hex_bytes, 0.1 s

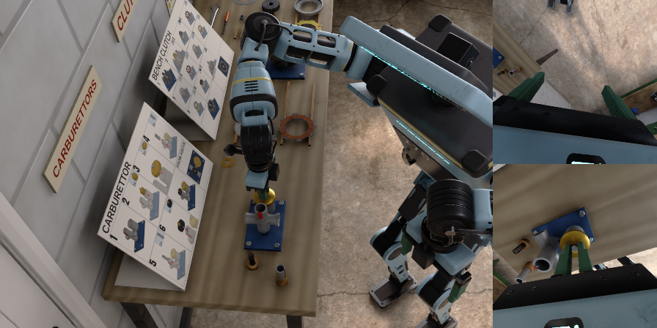R -83 1174 851, 0 100 0, 28 0 96, 13. L 237 951 484, 0 100 0, 54 0 -84, 110. Base. Camera 1286, -9 77 63, 99 11 0

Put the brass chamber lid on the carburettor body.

800800800803807AA4FFB800800800800800800000800800800
